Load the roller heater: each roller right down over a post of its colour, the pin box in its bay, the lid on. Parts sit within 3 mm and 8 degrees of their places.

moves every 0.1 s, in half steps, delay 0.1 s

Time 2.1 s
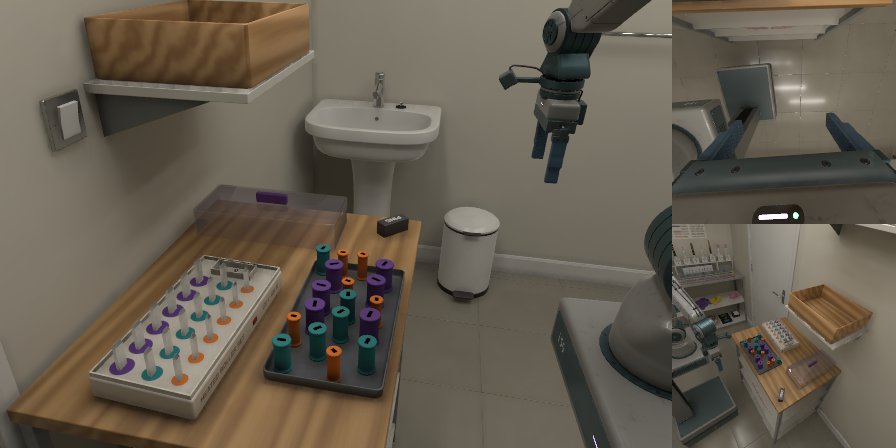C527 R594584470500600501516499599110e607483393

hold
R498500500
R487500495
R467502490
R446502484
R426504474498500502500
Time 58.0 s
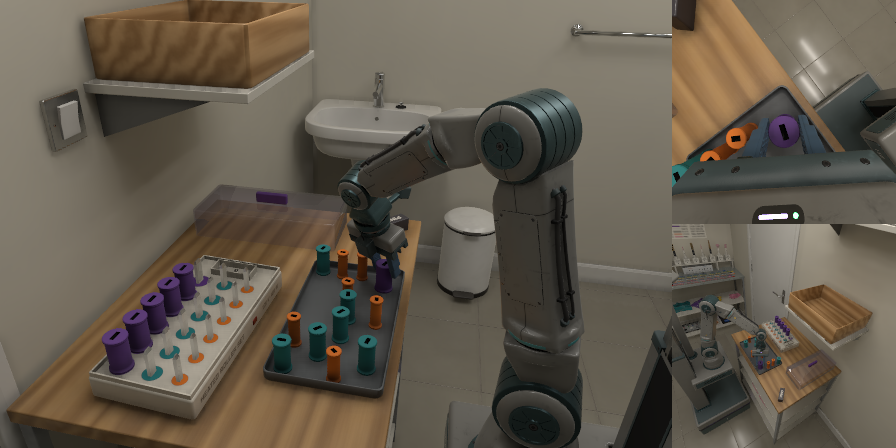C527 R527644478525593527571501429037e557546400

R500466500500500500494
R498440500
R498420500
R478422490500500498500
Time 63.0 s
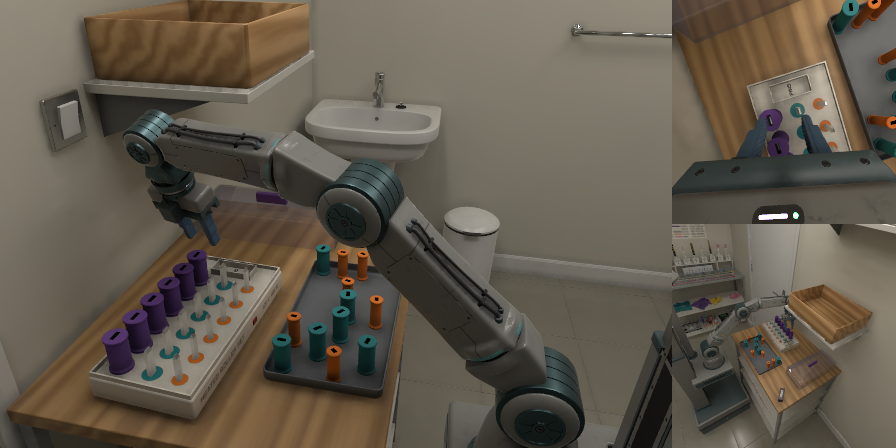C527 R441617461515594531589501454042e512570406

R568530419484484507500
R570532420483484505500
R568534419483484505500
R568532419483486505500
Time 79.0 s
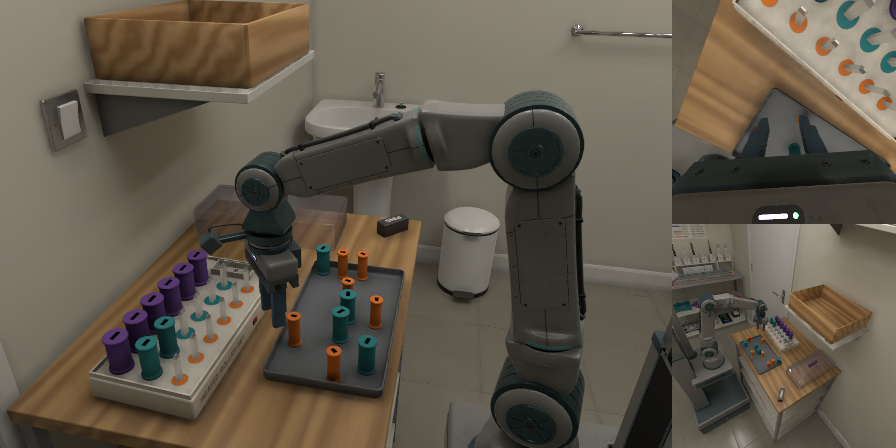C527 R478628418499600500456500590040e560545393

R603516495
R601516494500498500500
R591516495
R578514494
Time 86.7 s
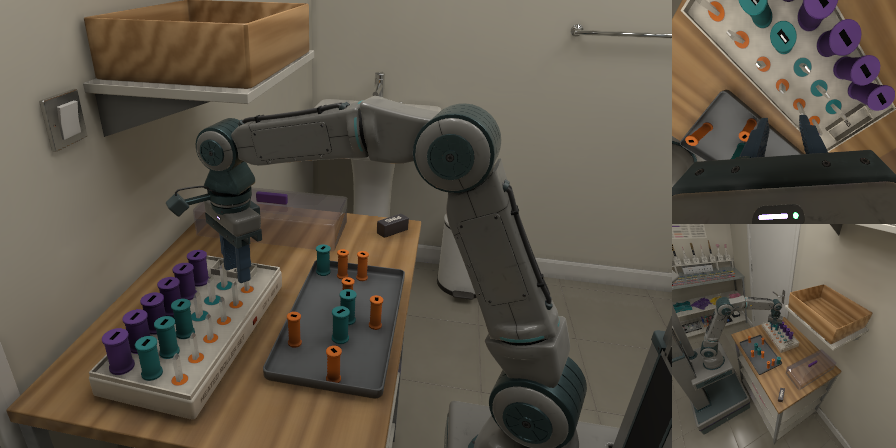C527 R460623441499600500439499579040e539553408

R609524527500492500500
R610524523500494498500
R611524517500494498500
R607526514500492500500
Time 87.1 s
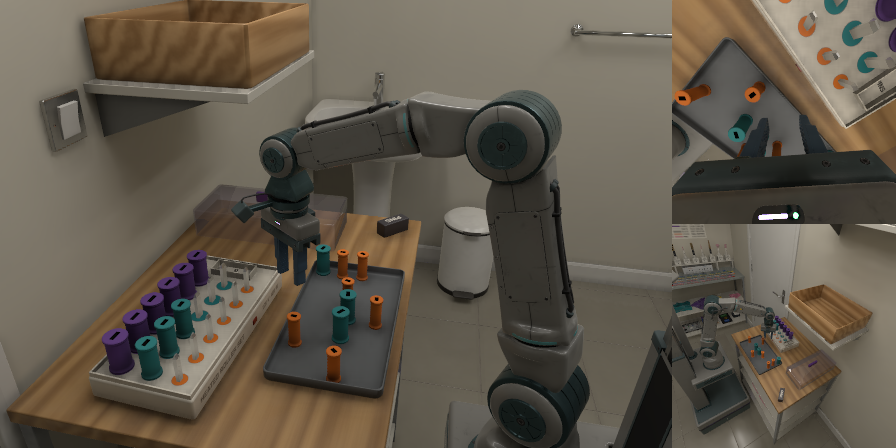C527 R486629447499600500434499575040e557547401

R598524510500492500500
R584522508500492498500
R560518503500494498500
R538514501500496498500
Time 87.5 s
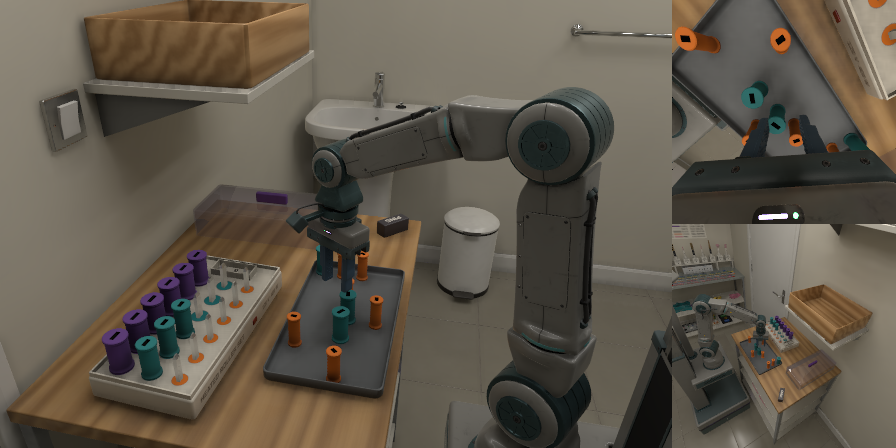C527 R504634449499600500430499571040e566545394

R518508501
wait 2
R500500500
R500502500
R500512500
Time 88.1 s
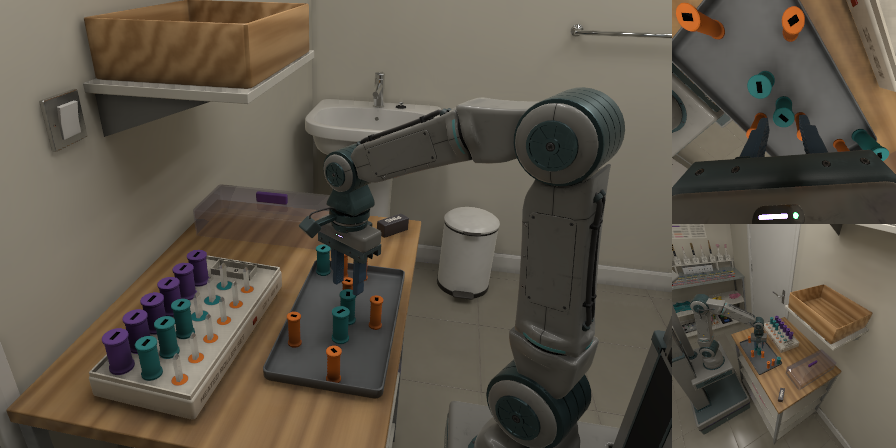C527 R506635449500600500429499571040e567545394

R500524498
R500534500
R500540500
R500532500
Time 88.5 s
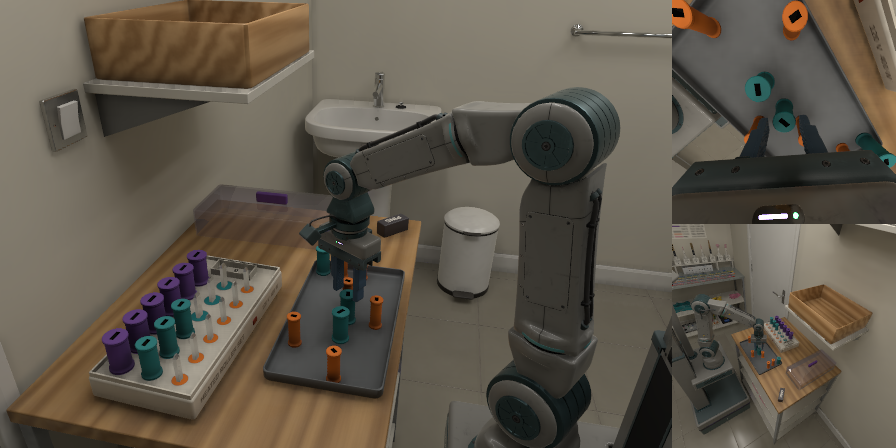C527 R506639449500600500429500571040e566545395

R500520500
hold
hold
R500500500
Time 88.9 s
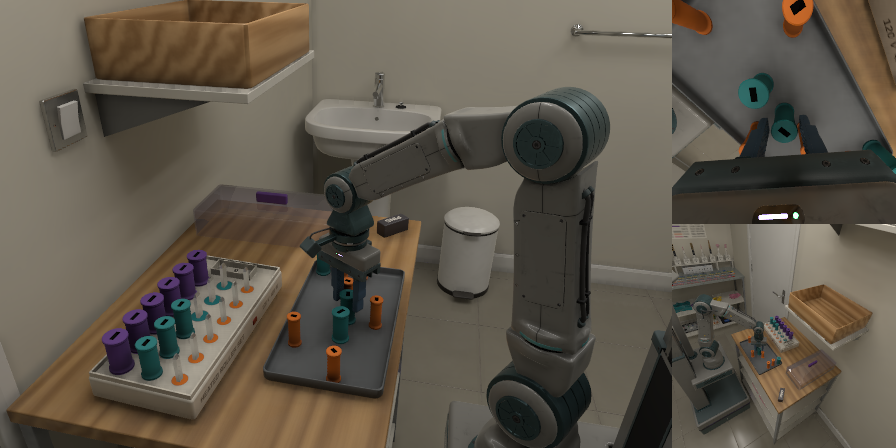C527 R506644449500600500429500571040e564545397

R500500500500500502487
hold
R500500500500500500500
R500500500
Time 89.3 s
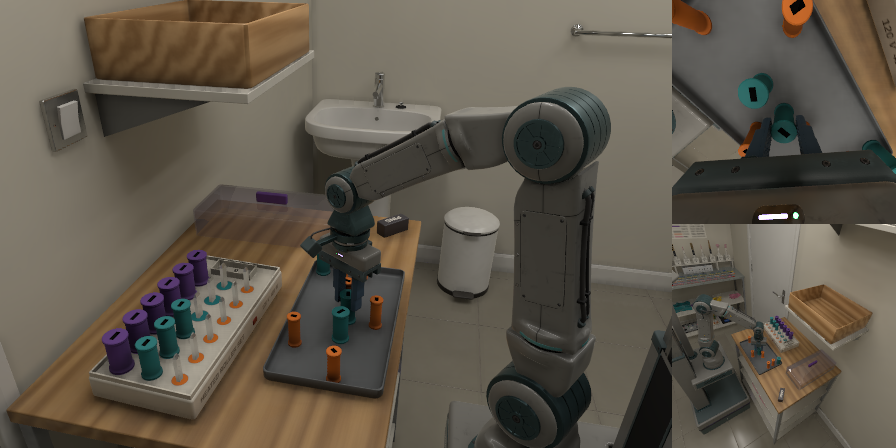C527 R506644449499600500430499571031e564545397

R500488500500500500494
R500466500
R484450497
R457446492
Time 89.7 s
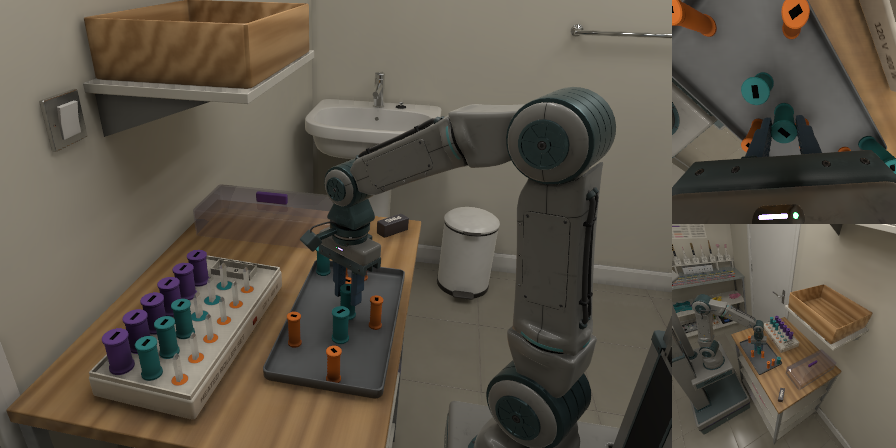C527 R506640449499600500430499571031e565545396

R429452489
R413458488500504500500
R405460486500508500500
R403462486500508500500
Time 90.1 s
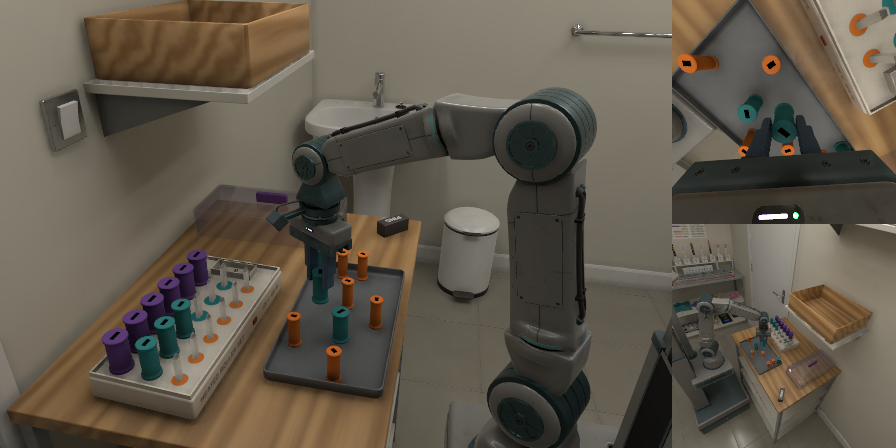C527 R491630447499600500431499572031e561545398

R403464486500510500500
R403464486500510500500
R401462485500510502500
R401464485500510502500
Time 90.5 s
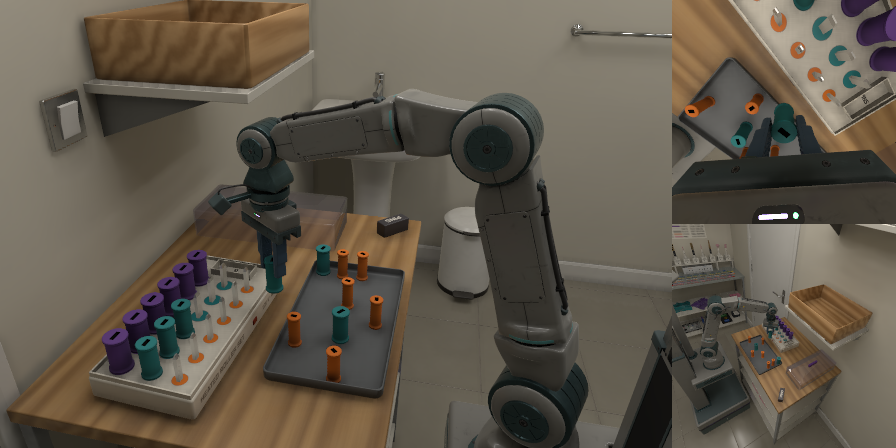C527 R470622443500600500436500577031e550549404

R403468484500510500500
R401472484500510500500
R407484487500510500500
R419502489500510502500
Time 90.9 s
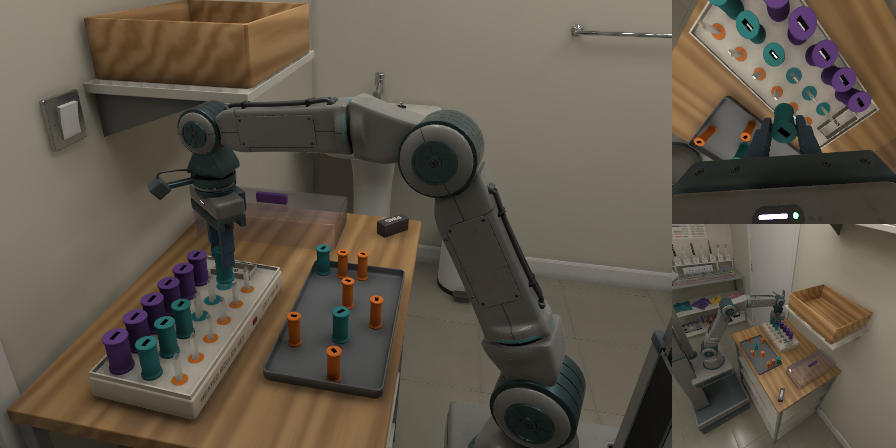C527 R450615440500600500442500582031e534555409

R443518491500508502500
R471526494500508500500
R492524499
hold
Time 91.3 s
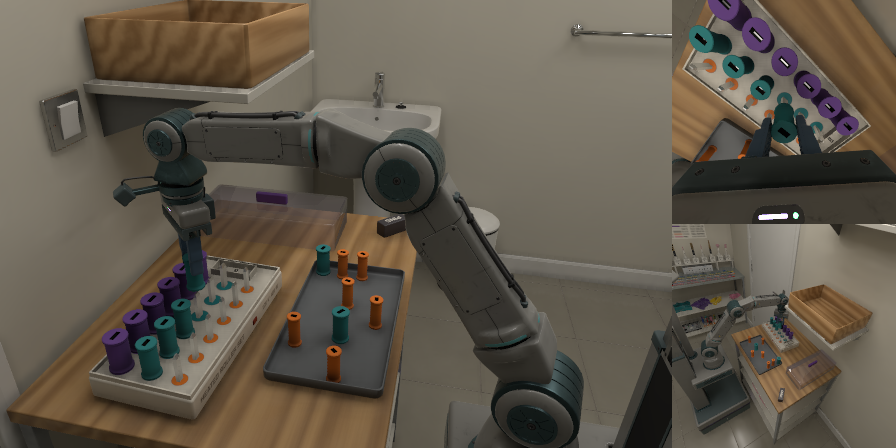C527 R439619438500600500447500585031e523562411

hold
hold
hold
R500504502500502502500
R500508502
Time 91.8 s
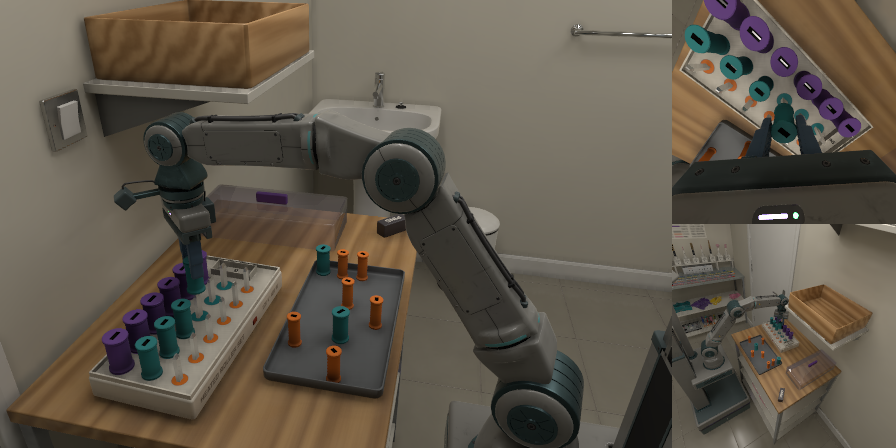C527 R440620438500600500447500585031e523562411

R500514500
R500520498
R500530500
R500538500
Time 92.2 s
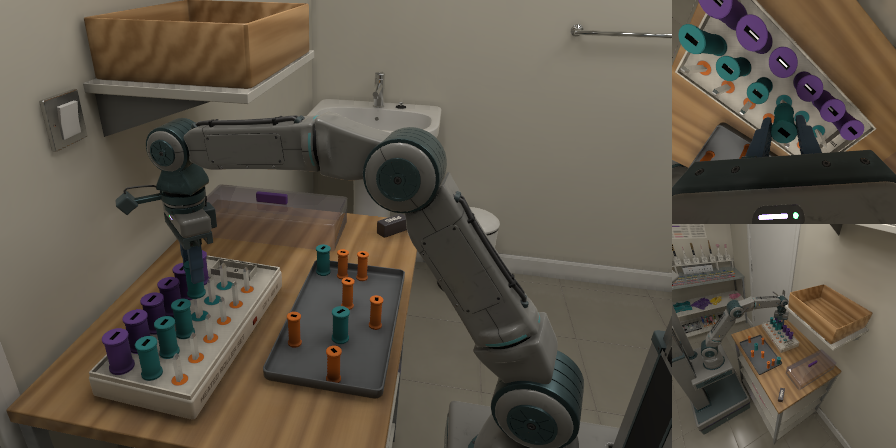C527 R439623438499600500448500585031e524562411

R500544500
R500540500
R500532500
R500522500
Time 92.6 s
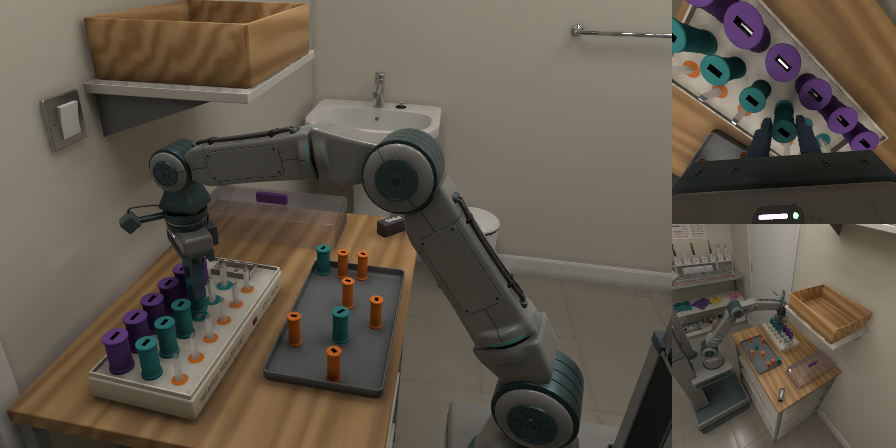C527 R439631438499600500448500585031e523563412

R500510500
hold
hold
R500500500500500500510
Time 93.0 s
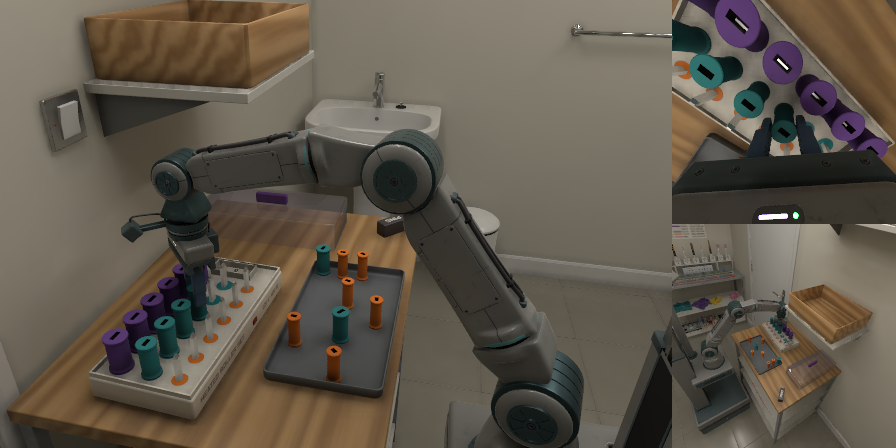C527 R439634438499600500448500586031e523563412

R500498500500500500509
R500478500
R502456500
R515444505
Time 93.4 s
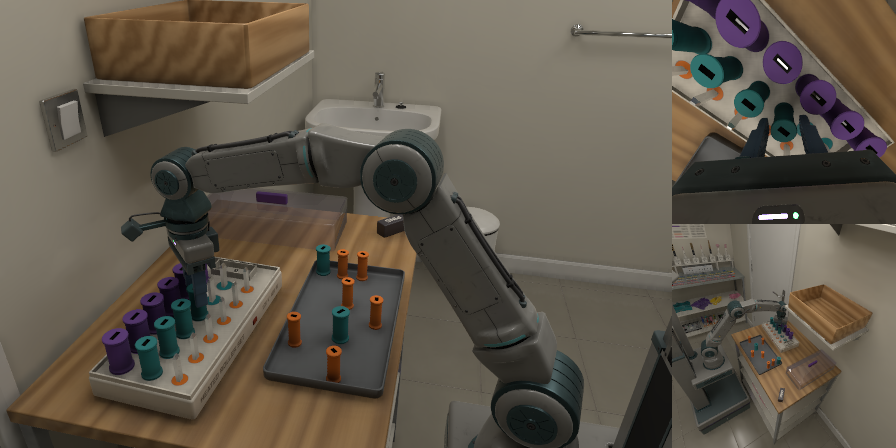C527 R439633438499600500448500586040e523563412

R532448514
R558470527500502500500
R580496539500504500500
R589512545500506500500
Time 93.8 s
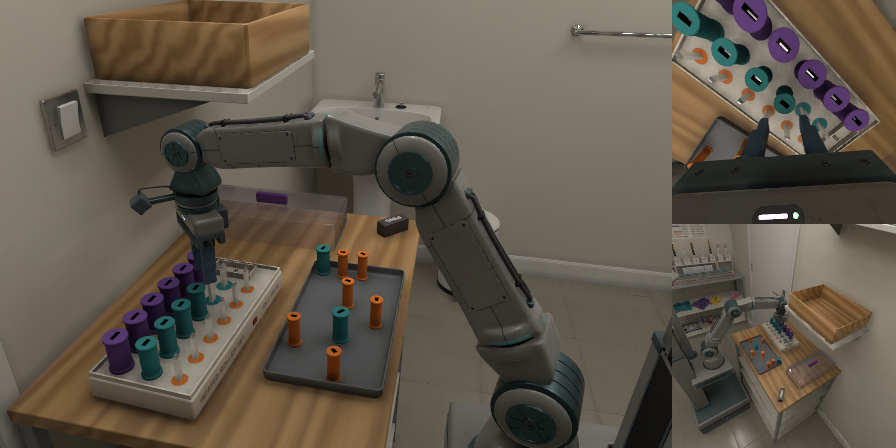C527 R446623441499600500448499586040e529559411

R588514551500506500500
R583516554500506498500
R580516560500506498500
R576516563500508500500
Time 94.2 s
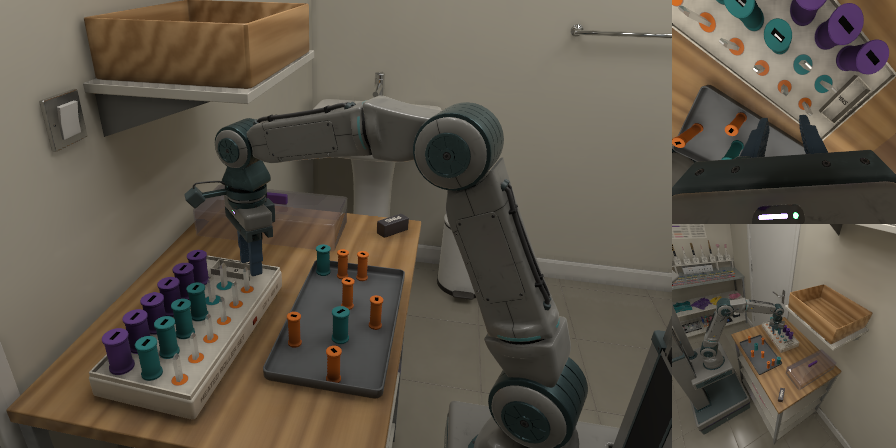C527 R464626452499600500452499588040e541553410

R575514569500508500500
R570514574500506500500
R563516577500506498500
R558518580500506498500
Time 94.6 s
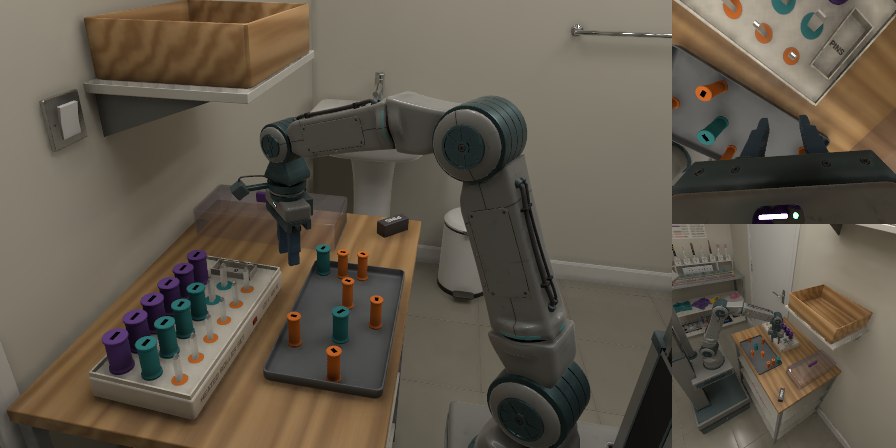C527 R480629466499600500457499590040e547551412

R552516583500506500500
R542516579500508500500
R532516567500508500500
R521514549
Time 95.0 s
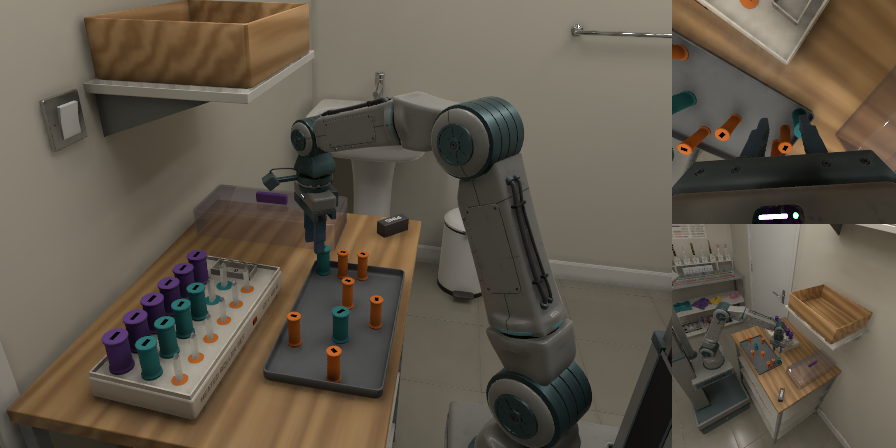C527 R491632484499600500461500592040e547554419

R514510533502504500500
R507506518
hold
hold
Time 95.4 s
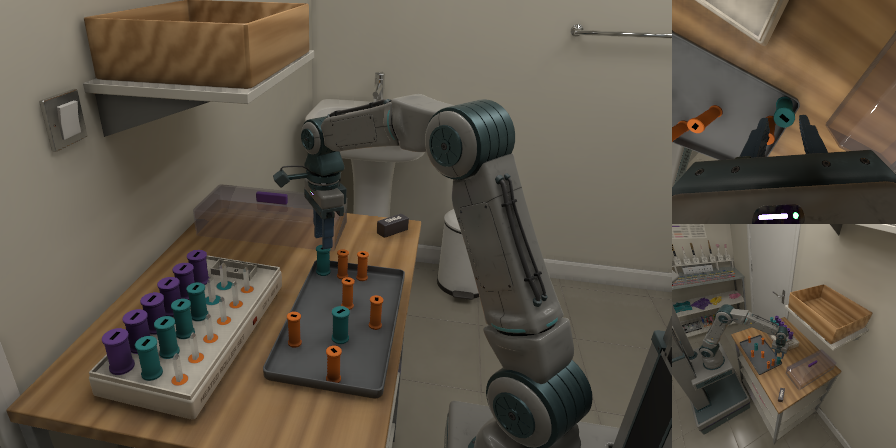C527 R494635491499600500464499593040e547555423

hold
R500512498
R500524498500500498500
R500536500
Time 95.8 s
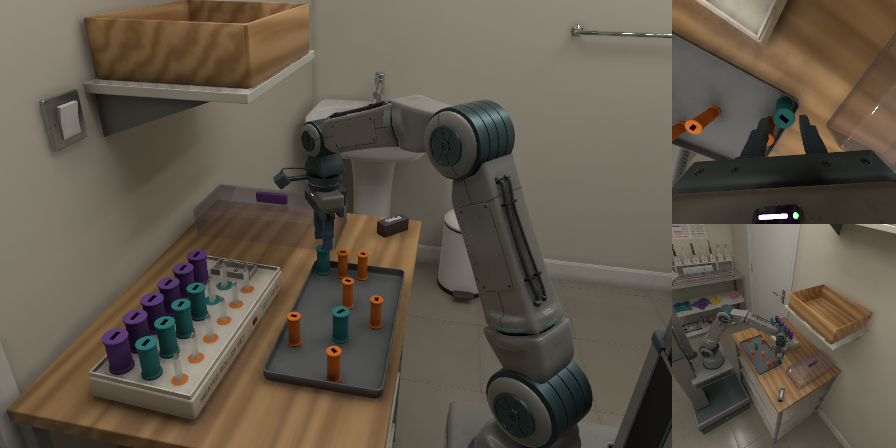C527 R494637491499600501464499593040e546556423

R500540500
R500532500
R500520500
R500510500
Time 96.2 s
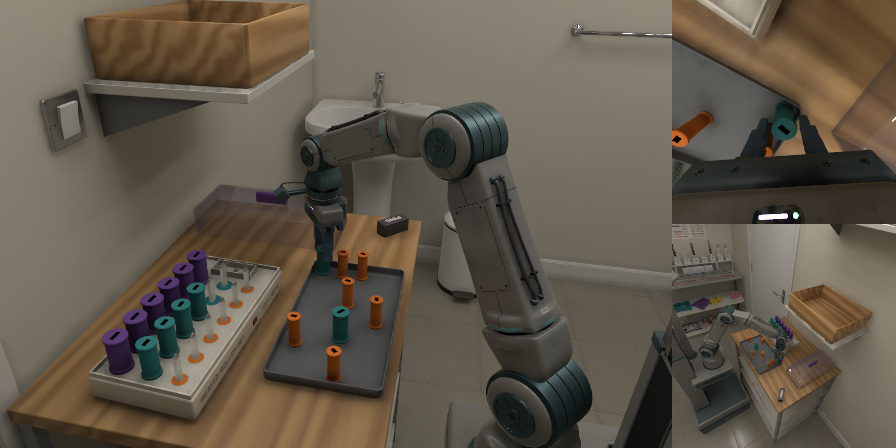C527 R494644491500600501464499593040e545557425

hold
hold
R500498500500500500487
hold
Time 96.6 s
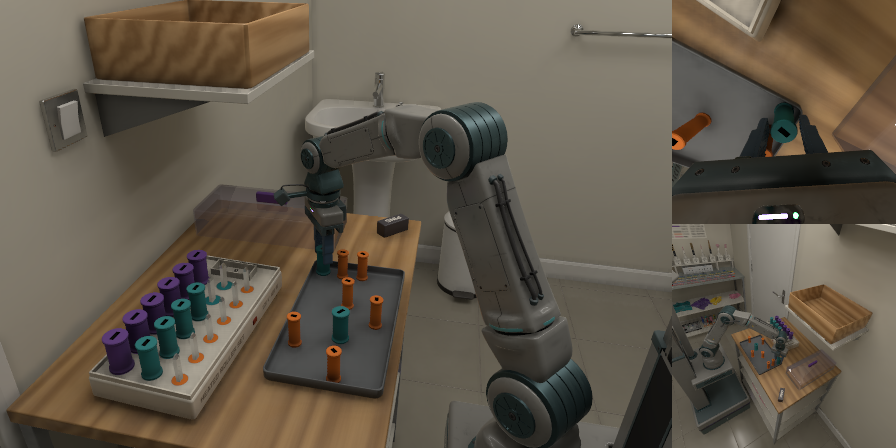C527 R494644491500600501464499593040e545557425

hold
hold
R500496500
R500478500500500500494
R499458496
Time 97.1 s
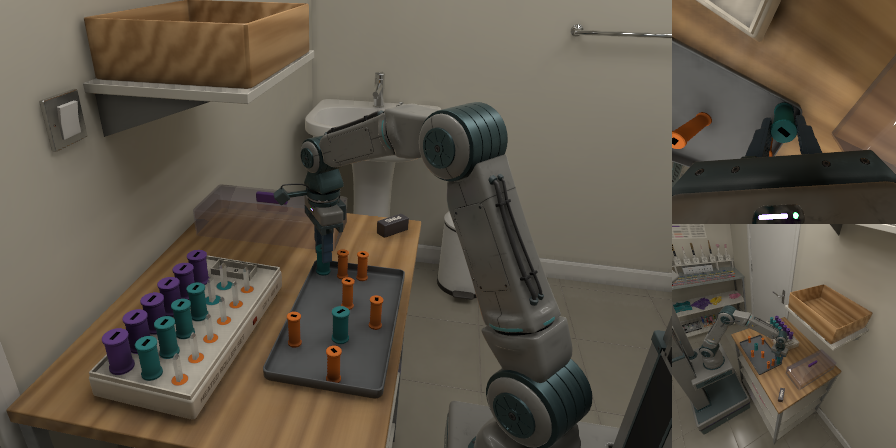C527 R494644491500600501464499593031e545557425

R493450482
R484454464
R477458447500498500500
R471462436500496500500
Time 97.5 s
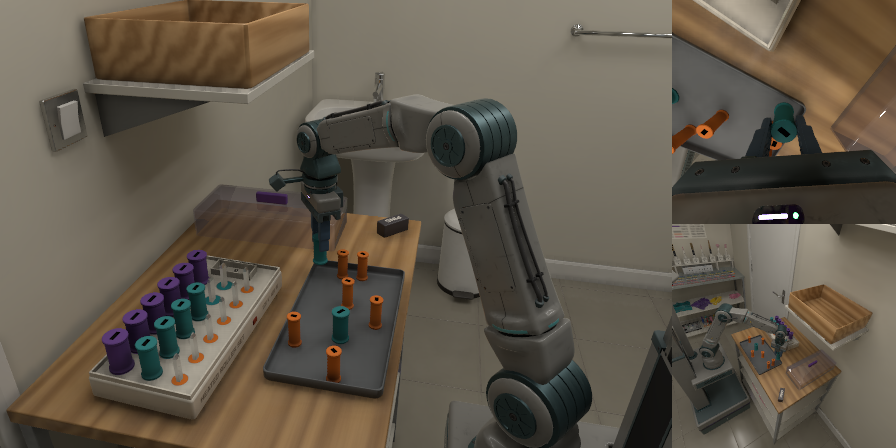C527 R492634486500600501464499593031e547555421

R465466426498494500500
R460468421498494500500
R456470419500494500500
R454472418500494500500
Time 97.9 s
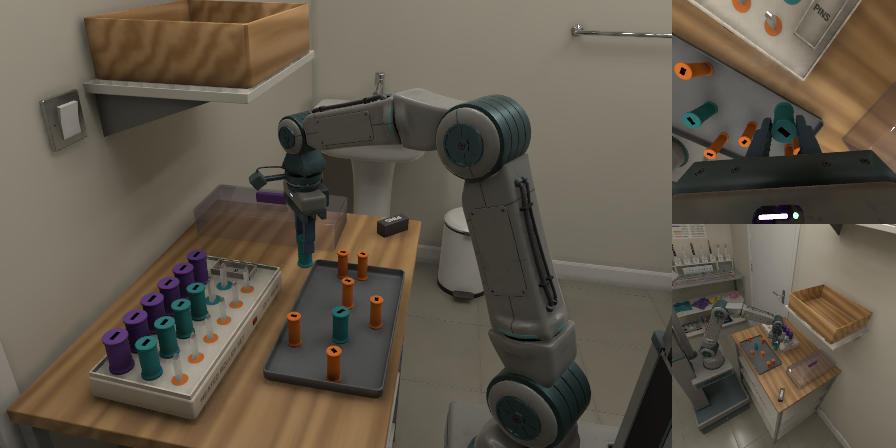C527 R484627471500600500461500592031e548551413

R448476421500492500500
R445478425498492500500
R441478434498494500500
R439480446500494502500
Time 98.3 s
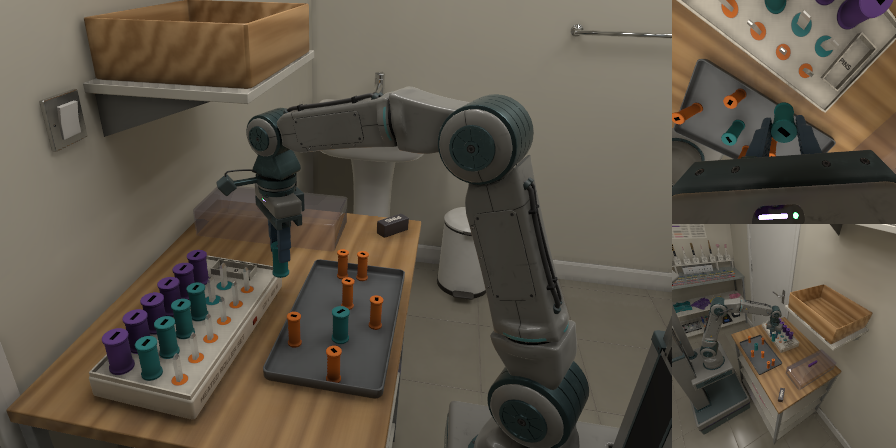C527 R473622454500600500456500590031e548550408

R434484459500492502500
R432486473500492500500
R430490491500494500500
R432496504500494500500
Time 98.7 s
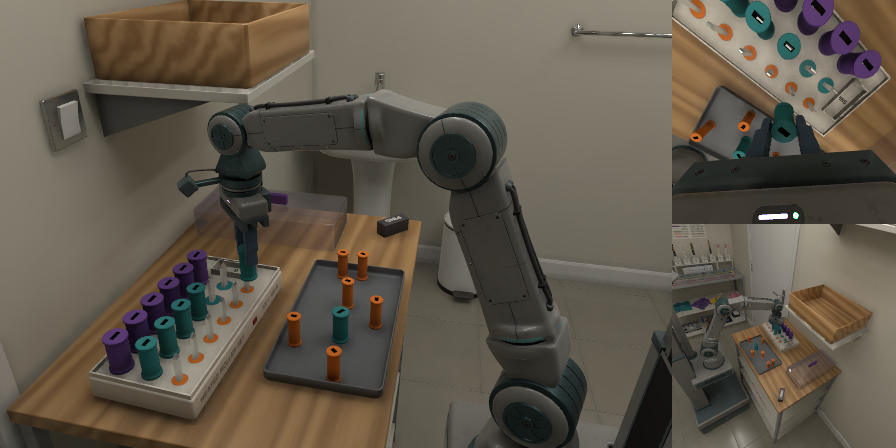C527 R460618446500600500451500587031e541553408

R437502513500494500500
R442508516500494502500
R452510517500494502500
R462510517
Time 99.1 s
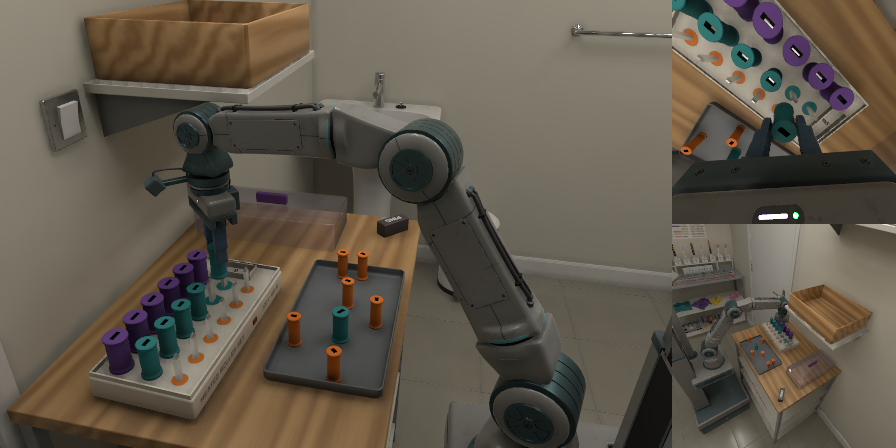C527 R447619449499600500447500585031e529559413

R478506510500498500500
hold
hold
hold
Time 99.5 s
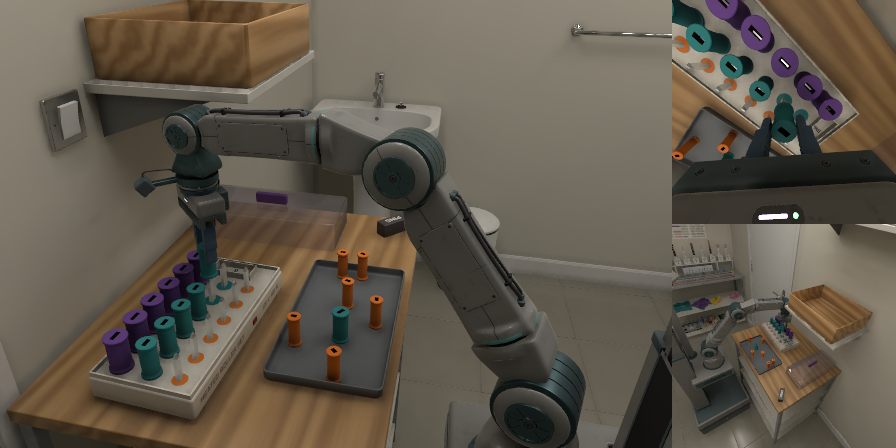C527 R443620450499600500446500584031e524563416

R500504502500498500500e505502507
R502508502
R502516502
R500522498
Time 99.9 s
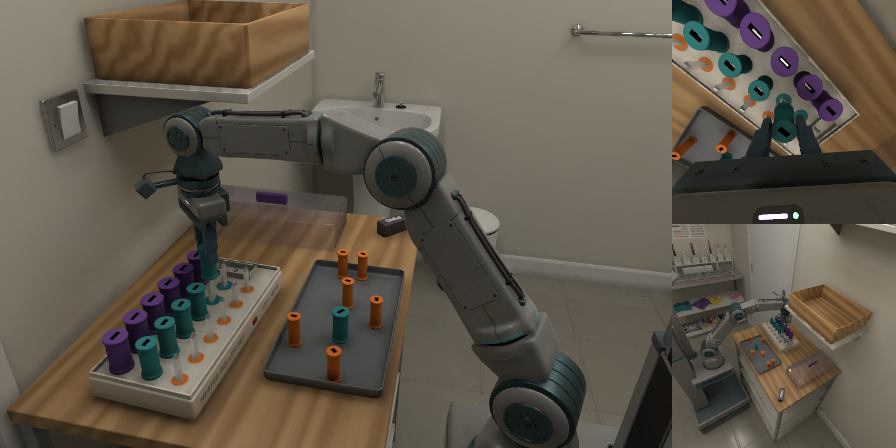C527 R443621451499600500445500584031e524564417

R500532498
R500538500
R500542500
R500540500
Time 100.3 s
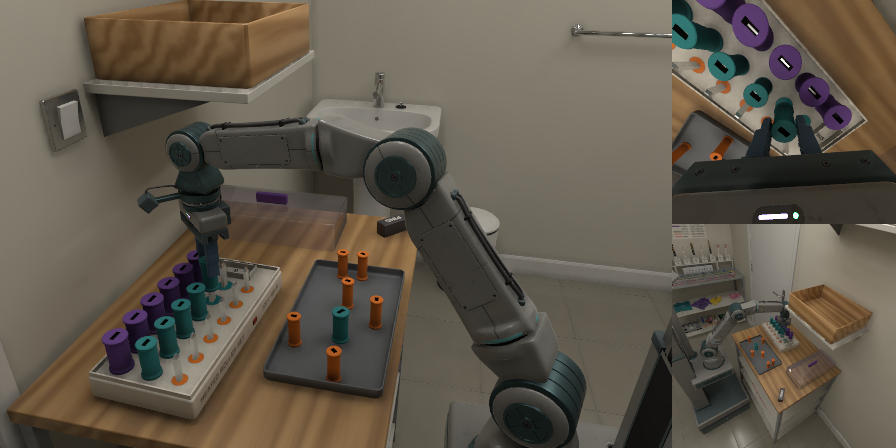C527 R443628450499600500445500584031e524564417

R500532500
R500522500
R500510500
hold
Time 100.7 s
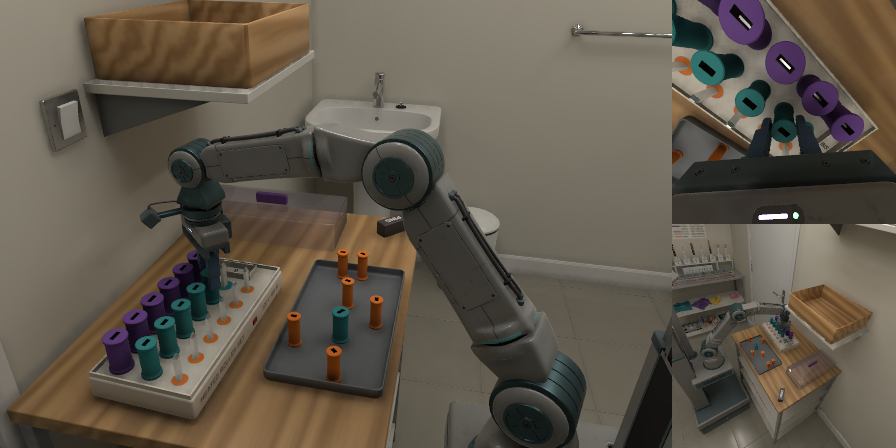C527 R443634450499600500445500584031e524564417

hold
R500502500500500500510
R500498500500500500509
R500478500
R502454500
